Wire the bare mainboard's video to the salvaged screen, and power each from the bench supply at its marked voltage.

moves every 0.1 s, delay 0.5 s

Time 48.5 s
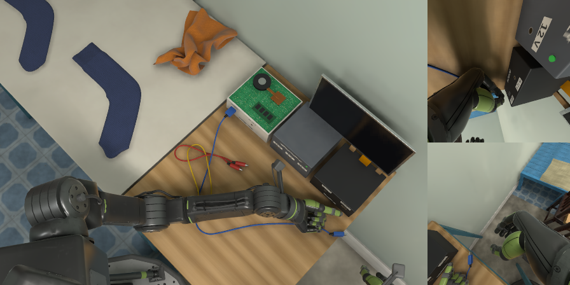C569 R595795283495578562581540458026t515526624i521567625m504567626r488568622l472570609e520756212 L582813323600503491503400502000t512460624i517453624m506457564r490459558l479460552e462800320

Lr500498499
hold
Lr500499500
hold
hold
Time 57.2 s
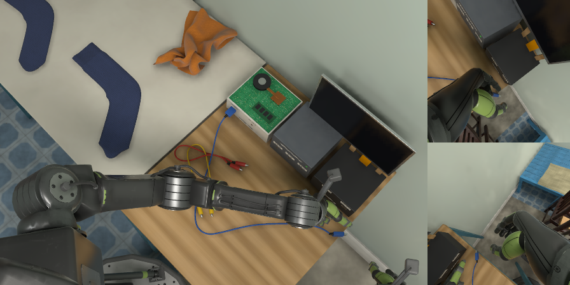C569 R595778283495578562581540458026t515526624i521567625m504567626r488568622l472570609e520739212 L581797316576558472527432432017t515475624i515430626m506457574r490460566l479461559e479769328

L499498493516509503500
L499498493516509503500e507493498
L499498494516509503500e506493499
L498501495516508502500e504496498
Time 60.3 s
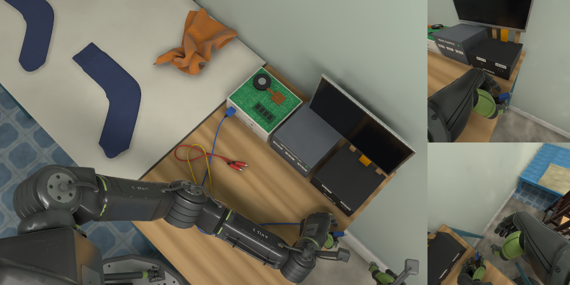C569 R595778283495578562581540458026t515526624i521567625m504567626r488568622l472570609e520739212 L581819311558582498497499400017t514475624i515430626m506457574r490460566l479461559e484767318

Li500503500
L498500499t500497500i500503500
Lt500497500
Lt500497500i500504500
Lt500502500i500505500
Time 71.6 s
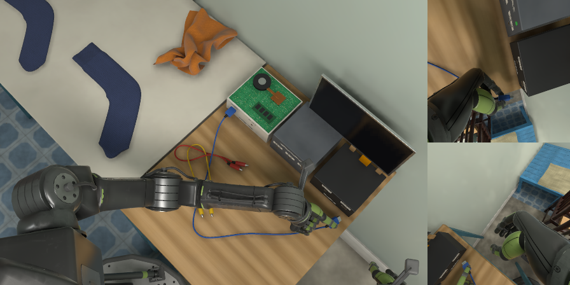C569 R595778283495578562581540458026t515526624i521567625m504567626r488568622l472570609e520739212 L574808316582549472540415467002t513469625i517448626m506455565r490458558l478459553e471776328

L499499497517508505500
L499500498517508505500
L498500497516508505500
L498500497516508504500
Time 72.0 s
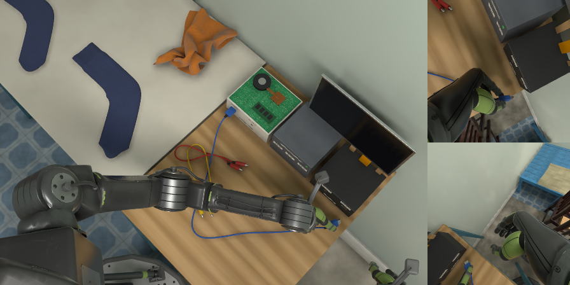C569 R595778283495578562581540458026t515526624i521567625m504567626r488568622l472570609e520739212 L574808315574563476542429444002t513470625i517449625m506455565r490458558l478459553e476772328

L498501496516508503500
L498502496516508503500
L498502497517508503500
L498502497517508503500
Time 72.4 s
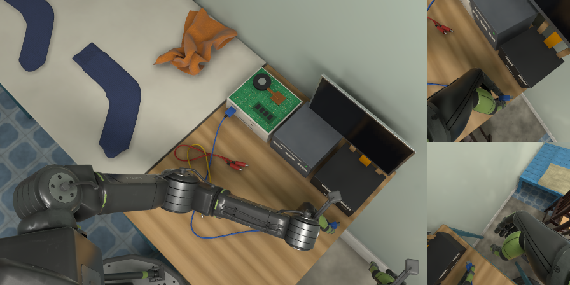C569 R596778283495578562581540458026t515526624i521567625m504567626r488568622l472570609e520739212 L573809314565574484539449423002t513469625i517449626m506455566r490458558l478459553e480769326

L498503497516508502500e504496495
L498505497515508502500
L498507498513507501500
L498512498508504501500
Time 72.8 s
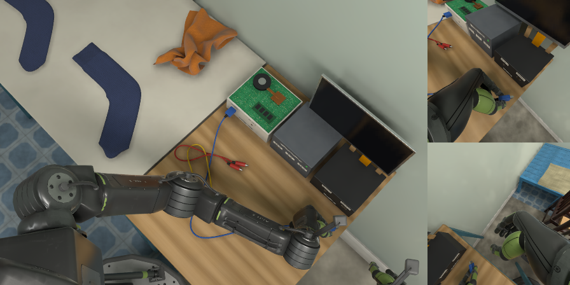C569 R595778283495578562581540458026t515526624i521567625m504567626r488568622l472570609e520739212 L573810313560580495531471409002t513469625i517449626m506455566r490458558l478459553e482767324

L498516500504501501500
L498515500
L498512499t501492498i501506498
Lt500498500i500501500
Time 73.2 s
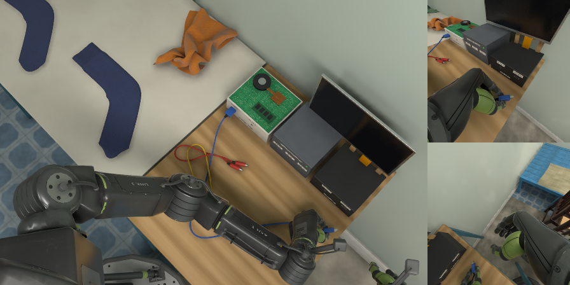C569 R596778283495578562581540458026t515526624i521567625m504567626r488568622l472570609e520739212 L572812313557582507520494402002t513469625i517449626m506455566r490458558l478459553e484766322

Lt500502500i500499500
R499499500 Lt499504500i499497500
L499502500t499507499i499492500m500500501r500500501l500500501
Lt500514499i498477500m500501504r500500502
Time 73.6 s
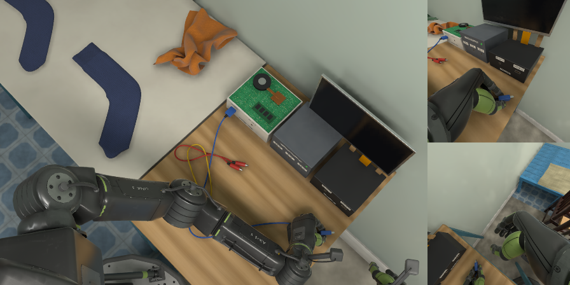C569 R596778283495578562581540458026t515526624i521567625m504567626r488568622l472570609e520739212 L572819313556582510518500402002t513469625i517449626m506455566r490458558l478459553e483767319

Lt500514499i498480498m500501505l500500502
Lt500512499i499488498m500501505r500500502l501502503
L498500500500500500500r500500502l501502503
Lt500498500i500497500m500500503r500502506l501501505
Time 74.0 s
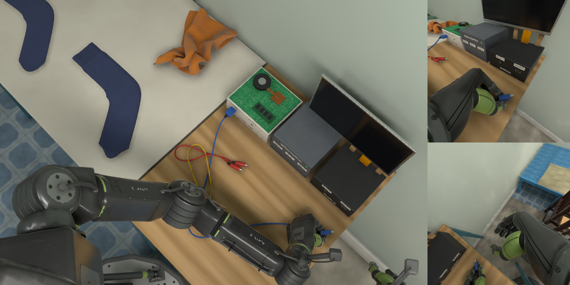C569 R595778283495578562581540458026t515526624i521567625m504567626r488568622l472570609e520739212 L572819313557582510518500402004t514471625i516447626m506455566r490458558l478459553e483768318

Lt500489500i501503500m500500501r500502504l500500503
Lt500484499i501509500m500500497r500501500l500499499
Lt500484498i501512499r500500497l501500497
L499499501t500489498m500500497r500500497l501499497
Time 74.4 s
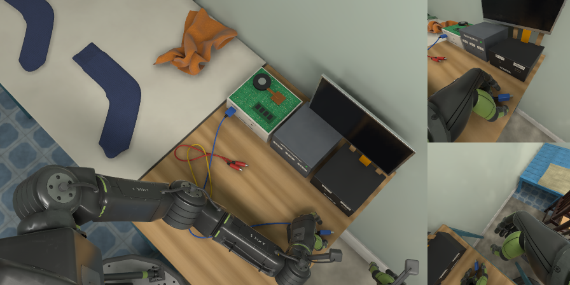C569 R595778283495578563581540458026t515526624i521567625m504567626r488568622l472570609e520739212 L572819313557582510518500402026t515483624i515428624m506457572r490458561l478461556e483768318

Lt499505501i499496501r500500499l501500500
Lt499509502m500499503r500500502l500500503
Lt499509502i499493501r500499503
L499499500500501500500t499506501i499495501m500500502r500500502
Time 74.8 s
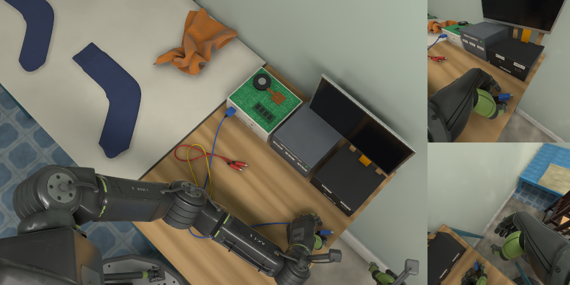C569 R595778283495578562581540458026t515526624i521567625m504567626r488568622l472570609e520739212 L572819312557582510517500402012t516473623i516433624m506457571r490460564l479461558e483768318

L499500500500505500500t499504501m500500502r500500502l500500501
L499500500500509500500t499503501
L498500499500511500500
L497499499500512500500
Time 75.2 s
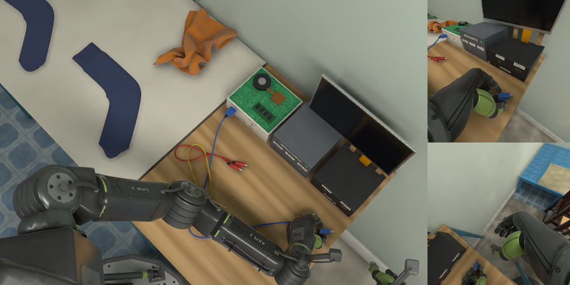C569 R595778283495578562581540458026t515526624i521567625m504567626r488568622l472570609e520739212 L572819313557582510517500402013t516473624i516433625m506456571r490460564l479461558e483768318

L498499499500511500500
L499499499500507500500i500501500e497499510
Lt498500500i500502500
L499499499500501500500t498499500
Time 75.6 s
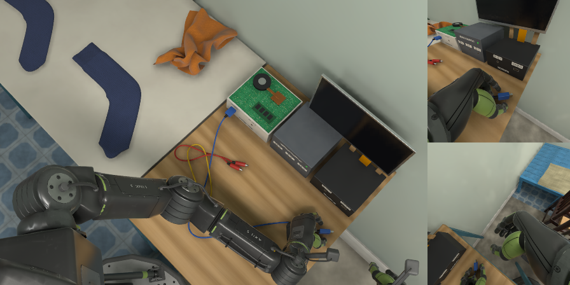C569 R595778283495578563581540458026t515526624i521567625m504567626r488568622l472570609e520739212 L572819312557582505509500400019t516477625i515430625m506456574r490460566l479461559e482769321

hold
Lt498499499
Lt499493500i500506500
Lt500493500
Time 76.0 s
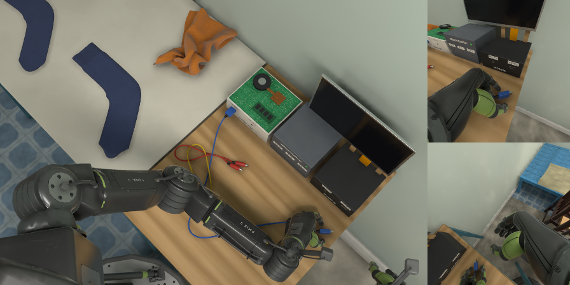C569 R595778283495578562581540458026t515526624i521567625m504567626r488568622l472570609e520739212 L572819312557582498497500400019t516477625i515429626m506456574r490460566l479461559e479770327

Li500507500
Lt500493499i501507499
Li501507500
Lt499494500i501506500
Lt499496500i500505500
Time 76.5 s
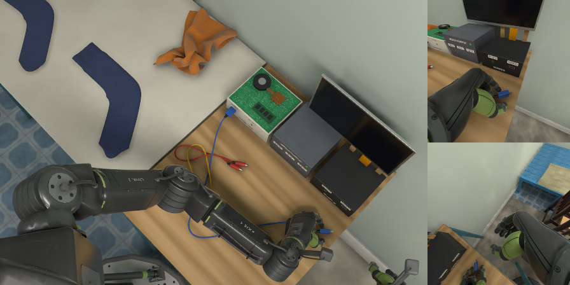C569 R595778283495578562581540458026t515526624i521567625m504567626r488568622l472570609e520739212 L572819312557582497496500400013t515473625i515434626m506456574r490460566l479461559e479770328

Lt499499499i500503499
Lt500494497i501508497m500500499r500500499l500500499
Lt501491497i502510496m500500497r500500497l501500497
Lt500494498i501505498
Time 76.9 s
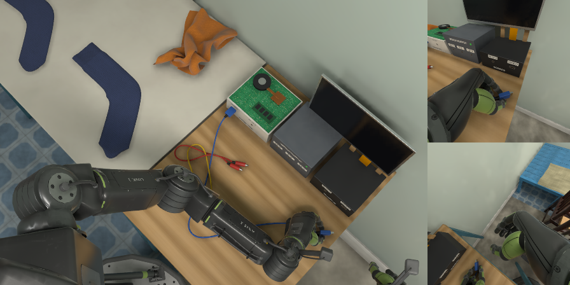C569 R595778283495578562581540458026t515526624i521567625m504567626r488568622l472570609e520739212 L572819312557582497496500400002t516466624i516442626m506456574r490460566l479461559e479770328

L499495500m500500497r500500497l501500497
L499492500m500500497r500500497
L499490500m500500497l500500498
L499489499t501495499m500500497r499499498l500499498
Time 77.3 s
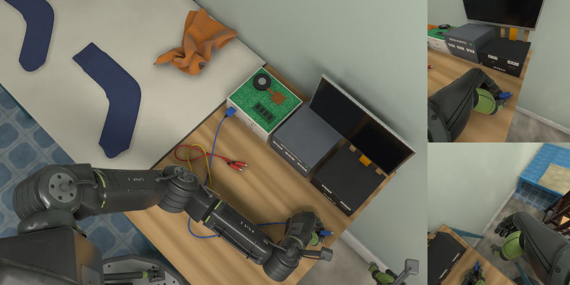C569 R595778283495578562581540458026t515526624i521567625m504567626r488568622l472570609e520739212 L572819312557582497496500400001t516466624i516444625m506456573r490460565l479461559e479770328

L499488499
L499489500
L499493500m500500499r500499499l500499499
hold
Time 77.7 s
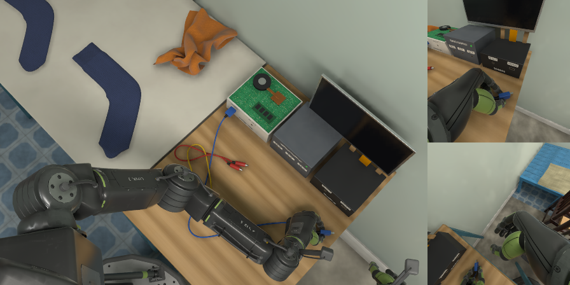C569 R595778283495578562581540458026t515526624i521567625m504567626r488568622l472570609e520739212 L572818312557582498496500400001t515465624i516443625m507456569r491460561l479461555e479769328

hold
L499489500498499499500t501494498
L499480500495498499500i501506498m500500499r500500499
L499482501491495500500e504494504
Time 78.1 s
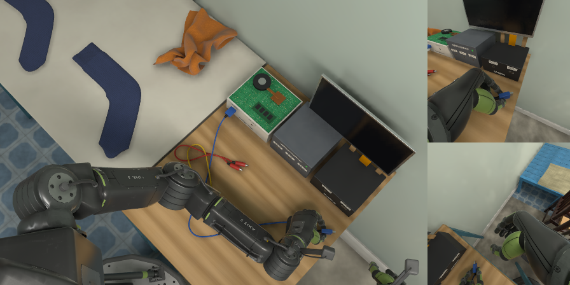C569 R595778283495578562581540458026t515526624i521567625m504567626r488568622l472570609e520739212 L571814312557582497496500400001t516466624i516443625m507456567r490459560l479460554e479769329

L500489501487492500500m500500499r500499499l500500499
L500493502484491500500
L499494501483491499500
L499494502484491499500
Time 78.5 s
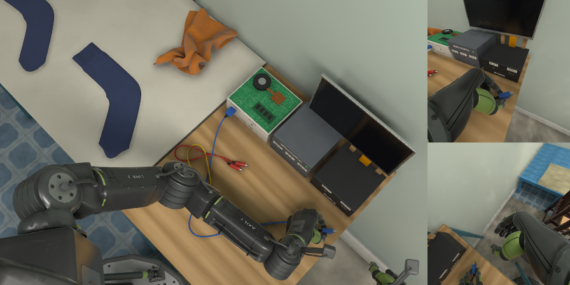C569 R596778283495578562581540458026t515526624i521567625m504567626r488568622l472570609e520739212 L572811312558581496497498400001t516465624i516443625m507456566r490458559l479459553e479769330

L499495502484491499500
L499495501484491498500
L499496501484491497500
L499496501484491497500e496503503
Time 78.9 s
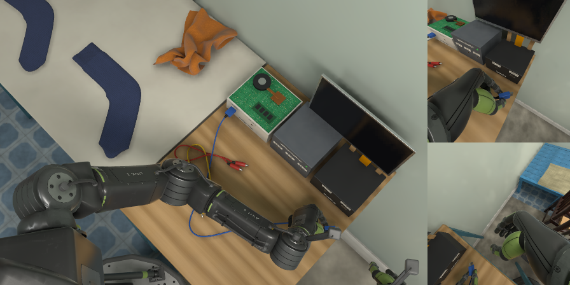C569 R596778283495578562581540458026t515526624i521567625m504567626r488568622l472570609e520739212 L572806312559580487508478403001t516465624i516443625m507456565r490458558l478459552e479767331

L498497501484491497500
L498498501484491496500
L498499501484491495500
L498499501485491495500
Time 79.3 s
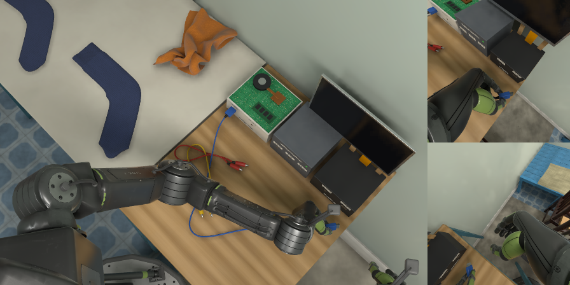C569 R595778283495578562581540458026t515526624i521567625m504567626r488568622l472570609e520739212 L572804312564573477520455413001t516465624i516443625m507456565r490458558l478459552e478769331

L499500500485491494500
L499501500485491494500
L498501500485491494500
L498502500485491493500e488509499
